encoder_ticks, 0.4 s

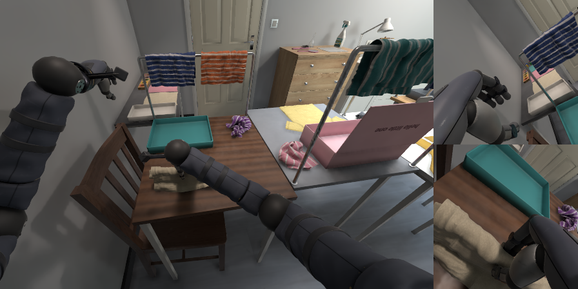R joints 51 -1 -53 82 10 -92 55, 603 49 847, 0 0 -100, 100 -5 0, 12, tips 16 20 125, 20 48 125, 4 46 125, -12 47 121, -28 49 109. L joints 67 31 -32 96 19 -78 35, 711 235 1151, 57 5 -82, -81 -7 -58, 39, tips 15 -20 124, 21 -74 125, 4 -74 125, -13 -75 122, -28 -76 110. Torso joints 636. Base. Head -9 40. Camera 135 -13 1358, 76 -12 -64, -16 -99 0
2630,2039,1442,2976,2157,1000,2675,12,16,20,125,20,48,125,4,46,125,-12,47,121,-28,49,109,2808,2397,1681,3144,2266,1164,2441,39,15,-20,124,21,-74,125,4,-74,125,-13,-75,122,-28,-76,110,636,0,0,2048,1945,2498

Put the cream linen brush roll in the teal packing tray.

2680,2039,1466,2966,2196,982,2638,0,16,33,122,20,41,122,4,43,123,-12,47,121,-28,49,109,2806,2397,1680,3144,2266,1165,2442,39,15,-20,124,21,-73,125,4,-74,125,-13,-74,122,-27,-76,109,637,0,0,2048,1945,2498
